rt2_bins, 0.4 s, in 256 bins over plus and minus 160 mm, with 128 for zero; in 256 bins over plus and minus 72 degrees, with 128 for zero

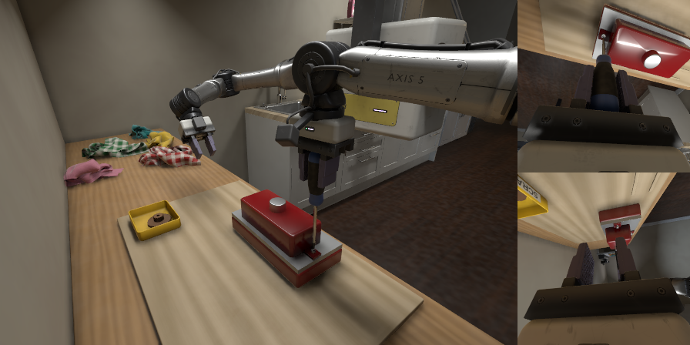R 451 -269 175, 2 66 -75, -100 3 0, 34. L 434 155 238, 0 0 -100, 8 -100 0, 29. Base. Camera 761 436 427, -53 -75 -40, -80 59 -3

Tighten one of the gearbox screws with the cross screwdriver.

0 128 128 128 128 128 128 164 128 128 129 128 128 218 254 128 128 128
